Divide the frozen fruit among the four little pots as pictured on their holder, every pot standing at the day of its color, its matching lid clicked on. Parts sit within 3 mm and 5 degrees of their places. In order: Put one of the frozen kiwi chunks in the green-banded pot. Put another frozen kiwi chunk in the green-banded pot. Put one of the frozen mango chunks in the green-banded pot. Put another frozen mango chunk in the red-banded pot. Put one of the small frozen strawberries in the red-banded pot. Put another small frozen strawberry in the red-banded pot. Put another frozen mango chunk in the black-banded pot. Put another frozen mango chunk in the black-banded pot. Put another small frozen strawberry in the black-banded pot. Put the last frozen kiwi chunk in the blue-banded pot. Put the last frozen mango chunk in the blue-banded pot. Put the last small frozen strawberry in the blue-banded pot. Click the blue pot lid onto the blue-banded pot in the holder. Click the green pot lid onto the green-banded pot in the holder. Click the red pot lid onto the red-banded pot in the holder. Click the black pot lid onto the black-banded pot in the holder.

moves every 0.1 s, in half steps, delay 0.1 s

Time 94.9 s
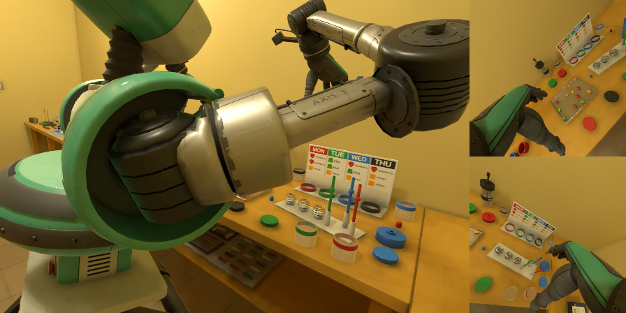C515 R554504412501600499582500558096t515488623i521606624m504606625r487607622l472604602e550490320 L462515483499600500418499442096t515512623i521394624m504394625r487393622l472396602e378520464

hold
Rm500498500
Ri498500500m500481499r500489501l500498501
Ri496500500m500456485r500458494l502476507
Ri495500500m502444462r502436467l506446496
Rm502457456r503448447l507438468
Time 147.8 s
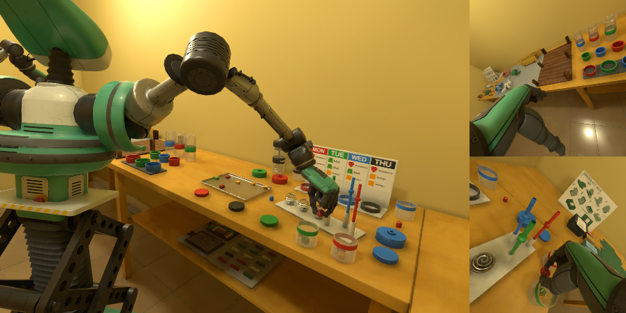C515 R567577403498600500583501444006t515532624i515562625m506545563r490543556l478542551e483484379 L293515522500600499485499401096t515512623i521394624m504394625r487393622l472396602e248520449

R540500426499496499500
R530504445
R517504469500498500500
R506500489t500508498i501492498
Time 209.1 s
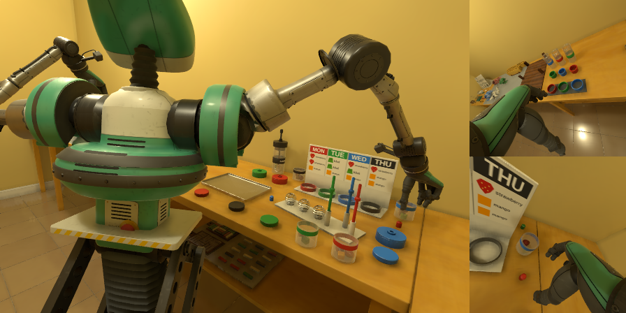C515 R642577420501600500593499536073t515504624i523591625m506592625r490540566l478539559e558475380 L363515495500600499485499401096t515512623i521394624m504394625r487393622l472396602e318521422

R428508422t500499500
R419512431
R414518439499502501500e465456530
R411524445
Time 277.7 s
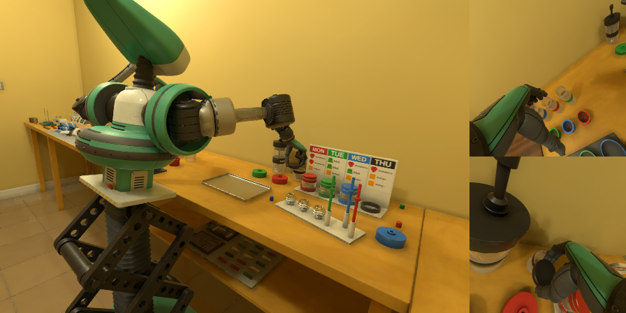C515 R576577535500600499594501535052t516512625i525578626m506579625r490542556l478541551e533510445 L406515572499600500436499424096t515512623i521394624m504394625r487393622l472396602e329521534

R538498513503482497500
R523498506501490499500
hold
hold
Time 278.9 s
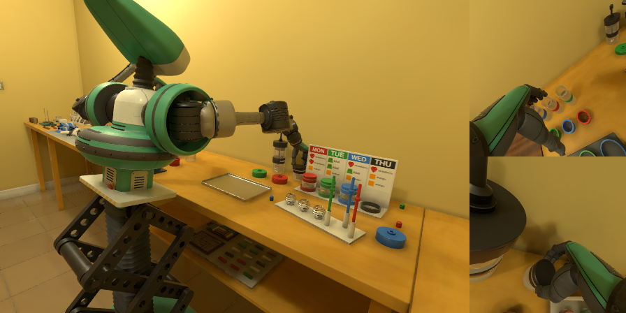C515 R583581539501600500588499547052t516512625i525578626m506579625r490542556l478541551e531515449 L406515572499600500436499424096t515512623i521394624m504394625r487393622l472396602e329521534

R499524499
R500532497
R500540497
R500540497
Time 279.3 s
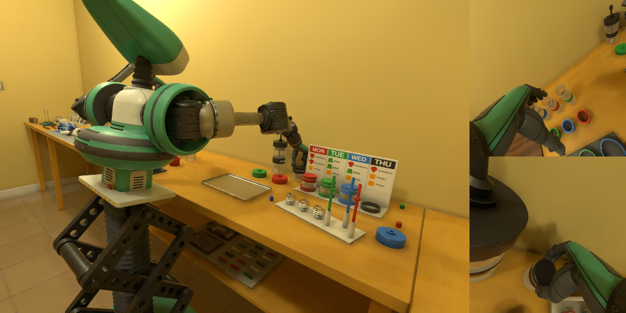C515 R583582539502600501588498547051t516512624i525578625m506579625r490542556l478541551e531516449 L405515572500600500436500424096t515512623i521394624m504394625r487393622l472396602e329521534

R500538497
hold
R500536497
R500522497
R500506497
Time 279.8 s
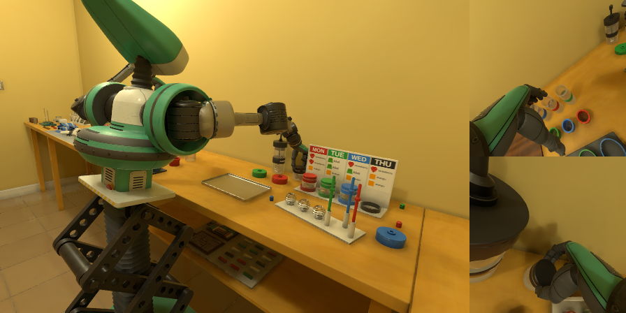C515 R583582539502600501588498547051t516512624i525578625m506579624r490542556l478541551e531516449 L405515572500600500436500424096t515512623i521394624m504394625r487393622l472396602e329521534

R500490497
R500478497
R499476499
hold
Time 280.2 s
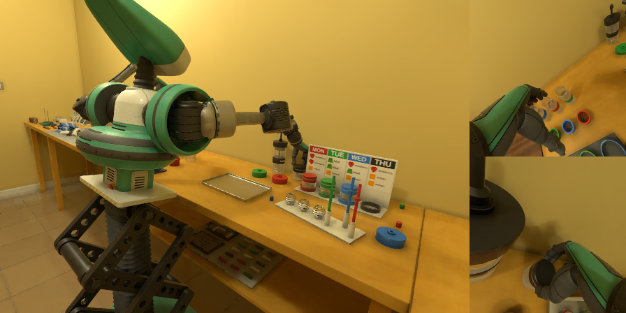C515 R583579539501600499589499547052t516512624i525578625m506579625r490542556l478541551e532514448 L406515573499600499436499424096t515512623i521394624m504394625r487393622l472396602e330521534

hold
R501500501
hold
hold
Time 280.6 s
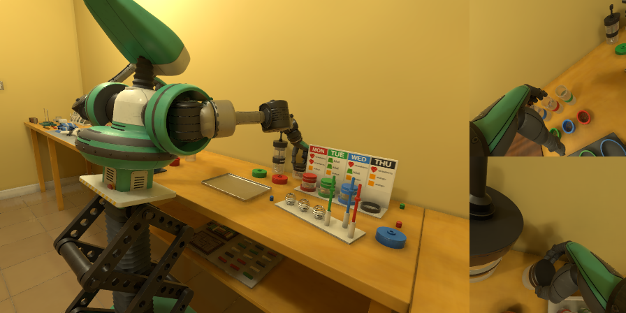C515 R583579539501600499588499547052t516512624i525578625m506579625r490542556l478541551e532514448 L406515573499600500436499424096t515512623i521394624m504394625r487393622l472396602e329521534

hold
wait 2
R501498499
hold
hold
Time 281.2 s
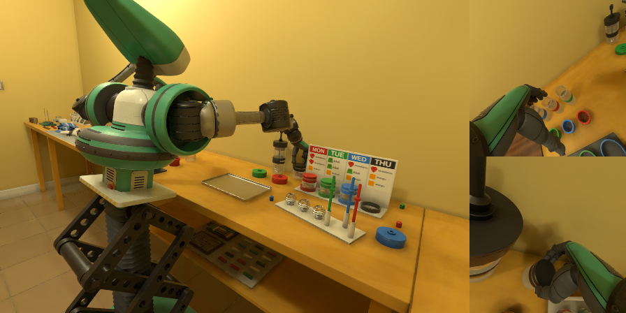C515 R584578539501600500588499547052t516512624i525578625m506579625r490542556l478541551e532514448 L406515573499600499436499424096t515512623i521394624m504394625r487393622l472396602e329521534

hold
R487476504
R470454507500504500500e500466497
R451440496501506501500
R436440473500508503500
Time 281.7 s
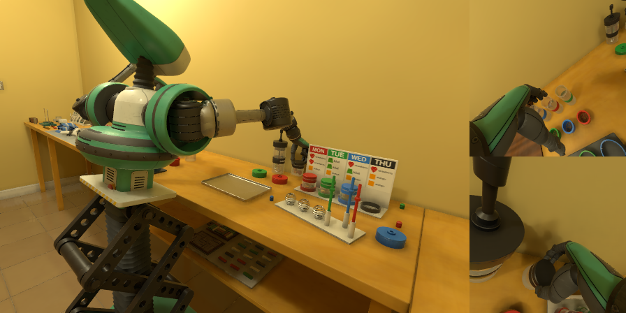C515 R579572540501600500589499545052t516512624i525578625m506579625r490542556l478541551e533508446 L406515573499600499436499424096t515512623i521394624m504394625r487393622l472396602e330521534

R436450445499508501500
R443466424499510501500
R459478408499512501500
R475484401499514501500
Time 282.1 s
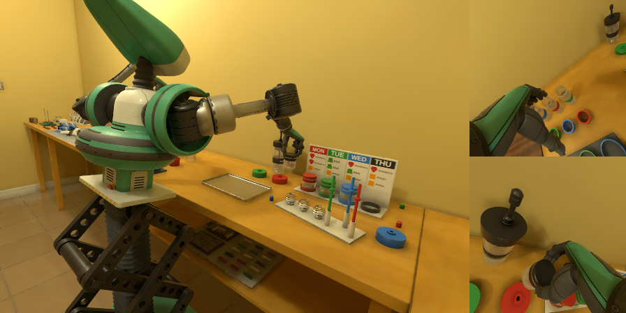C515 R567563527501600500592499539052t516512624i525578625m506579625r490542556l478541551e537500429 L405515572499600499436499424096t515512623i521394624m504394625r487393622l472396602e330521534

R492490398499516501500
R504492397499518501500
R520492398499518501500e503502415
R533492400499520501500e499508419
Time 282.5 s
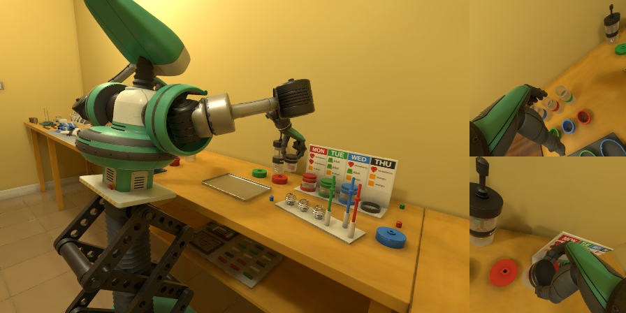C515 R566560505501600500596499527052t516512624i525578625m506579625r490542556l478541551e539500410 L406515573499600499436499424096t515512623i521394624m504394625r487393622l472396602e329521534

R544494402499522501500e496514425
R552496408499520501500e493516434
R562494415499520501500
R567496422499518501500
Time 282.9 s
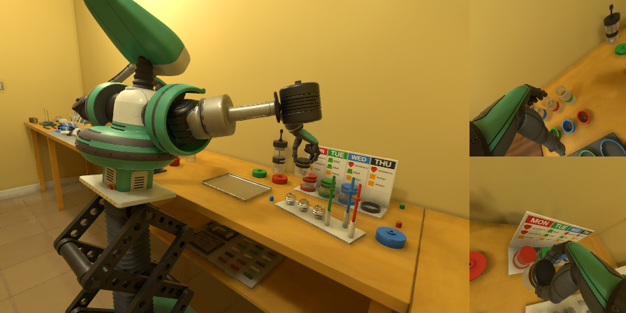C515 R576559485500600500599500512052t516512624i525578625m506579625r490542556l478541551e538503395 L406515572499600500436499424096t515512623i521394624m504394625r487393622l472396602e329521534

R575496428499516499500
R581496434499516499500
R586498442500514500500
R589498451500510500500
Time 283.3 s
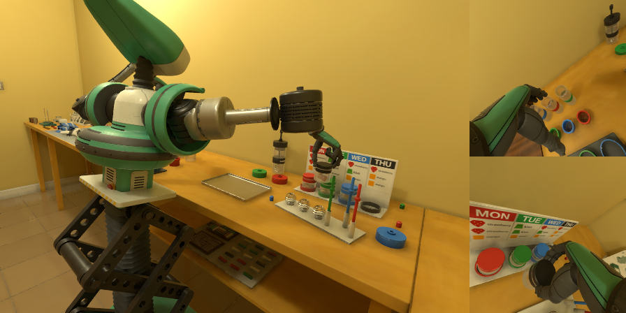C515 R592558469500600500600500500052t516512624i525578625m506579625r490542556l478541551e536506389 L406515572499600499436499424096t515512623i521394624m504394625r487393622l472396602e329521534

R593502458499508499500
R596506466499508499500e507492530
R599512475499506499500e511492542
R598520482500506497500e514496557
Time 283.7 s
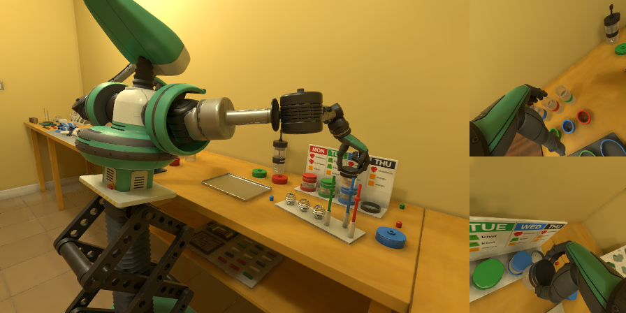C515 R613559461499600499600501493052t516512624i525578625m506579625r490542556l478541551e538506394 L406515572499600500436499424096t515512623i521394624m504394625r487393622l472396602e330521534

R586538487501508499500
R571550494501510499500
R542554500500512497500
R516548504500510497500
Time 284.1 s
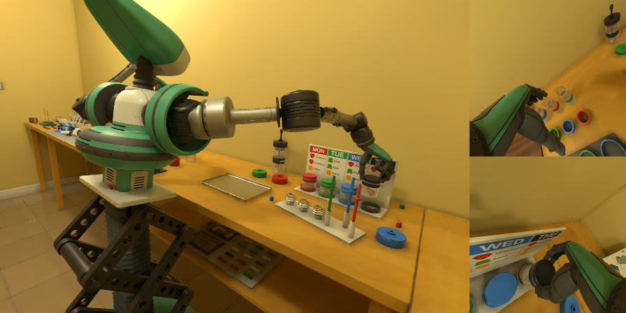C515 R630568458499600500599501487052t516512624i525578625m506579625r490542556l478541551e540509407 L406515572499600500436499424096t515512623i521394624m504394625r487393622l472396602e330521534

R503530503500506497500
hold
hold
R499498501
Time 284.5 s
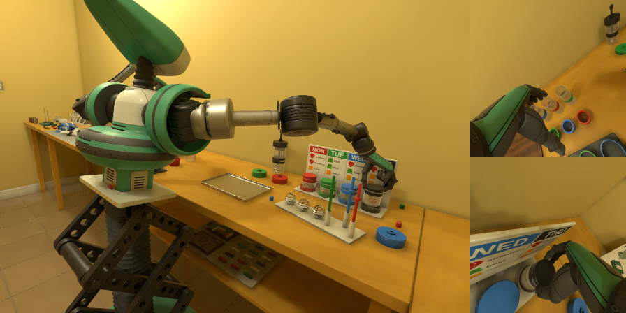C515 R631573458500600500599500483052t516512624i525578625m506579625r490542556l478541551e541510409 L406515572499600500436499424096t515512623i521394624m504394625r487393622l472396602e330521534

hold
hold
R500508497
R501516496
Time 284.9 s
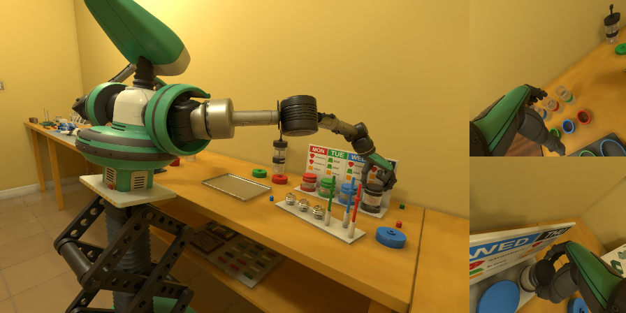C515 R631574458500600500599500483052t516512624i525578625m506579625r490542556l478541551e541510409 L406515573499600499436499424096t515512623i521394624m504394625r487393622l472396602e330521534

R501520496499500499500
R500520500
R497520500t502537491i498483497m499483495r500501500
R499518499
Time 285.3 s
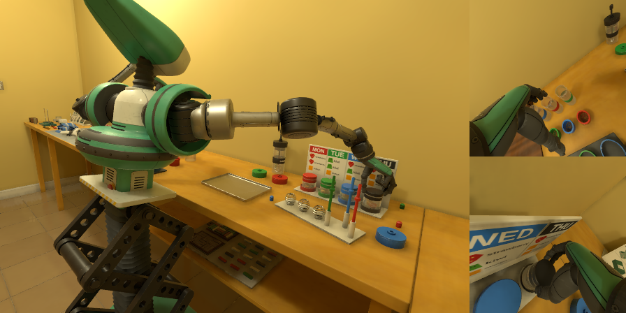C515 R631578458501600499599499483052t516512624i525578625m506579625r490542556l478541551e541511409 L406515572499600500436499424096t515512623i521394624m504394625r487393622l472396602e330521534

R500510500
R500504500
hold
hold
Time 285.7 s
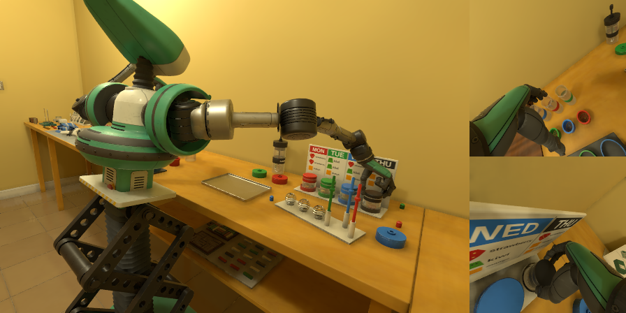C515 R631579458501600499599499483051t516512624i525578625m506579625r490543556l478541551e541512410 L405515573499600500436499424096t515512623i521394624m504394625r487393622l472396602e330521534

R500502497t501519498i499491499m500491498
R500500497t499500500i500499500m500499500
Rt500499500i500501500m500501500
Rt500499500i500502500m500502500
Rt500499500i500502500m500502500
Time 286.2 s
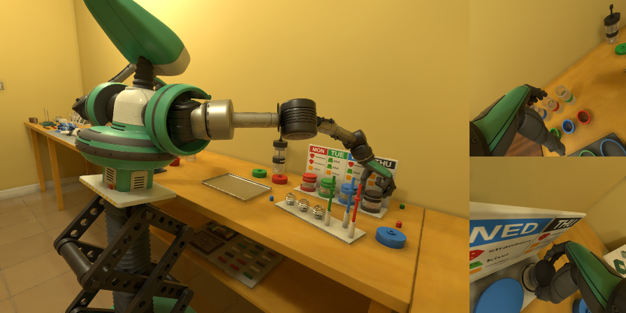C515 R631579458501600499599499483056t516509624i525580625m506580625r490543556l478541551e541512410 L406515573499600499436499424096t515512623i521394624m504394625r487393622l472396602e330521534

R499496499t500498500i500503500m500503500
R499476499t500495500i499507500m500506500r500498503l500500502
R494454494t500498500i499506500m500504500r500497504l500499503
R472456472i499503500r500498506l501498506
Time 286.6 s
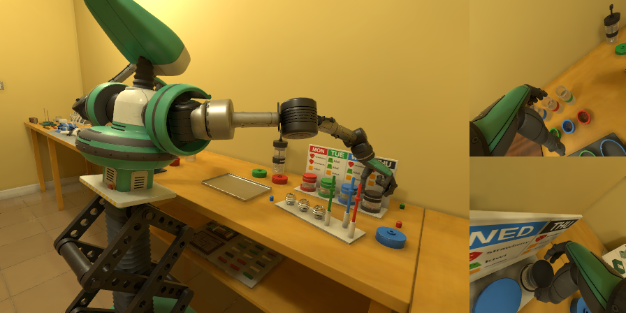C515 R631575457501600499599499483065t516506624i524586625m506585625r490541558l478541552e541510407 L406515573499600499436499424096t515512623i521394624m504394625r487393622l472396602e330521534

R448468448t499502500l500499503
R439462439i500499500
R446448446m501500500r500500502l500500502
R459450459r500500502
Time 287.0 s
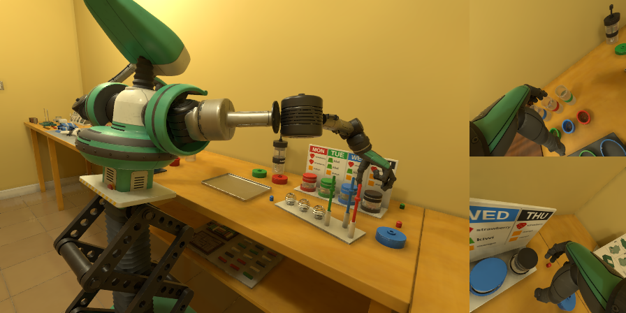C515 R621567447502600499599498483064t515507624i524586625m506585625r490541562l478540556e538509391 L406515572499600499436499424096t515512623i521394624m504394625r487393622l472396602e330521534

R472462472r500500502
R483480486r500500502l500500502
Rr500500502
Rl501500501
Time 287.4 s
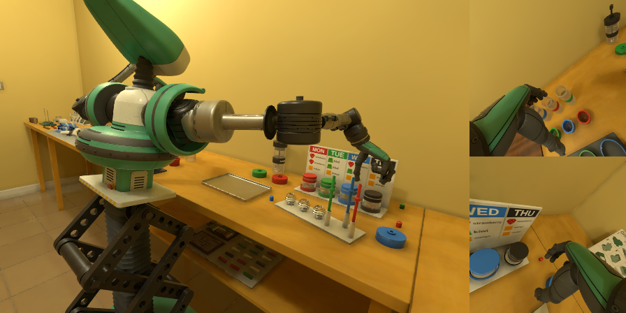C515 R615561442501600499599499483063t515507624i524586625m507585625r490540565l478540559e534511381 L405515572499600499436499424096t515512623i521394624m504394625r487393622l472396602e329521534

hold
Rl501499501
hold
hold
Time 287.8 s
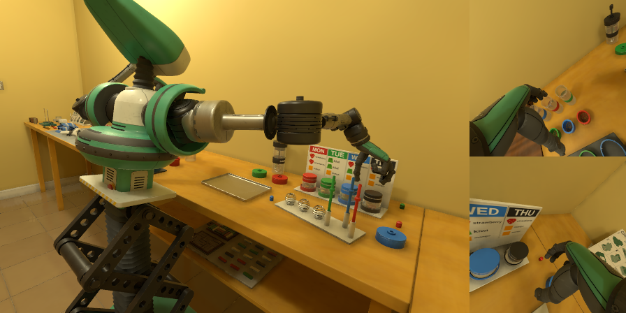C515 R615561442501600499599499483063t515507624i524586625m507585625r490540566l479539560e534511381 L406515572499600500436499424096t515512623i521394624m504394625r487393622l472396602e330521534

hold
hold
hold
hold
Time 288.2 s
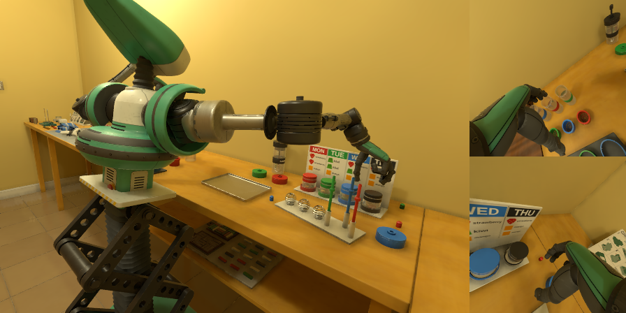C515 R615561442501600499599499483063t515507624i524586625m507585625r490540566l479539560e534511381 L406515572499600500436499424096t515512623i521394624m504394625r487393622l472396602e330521534

done
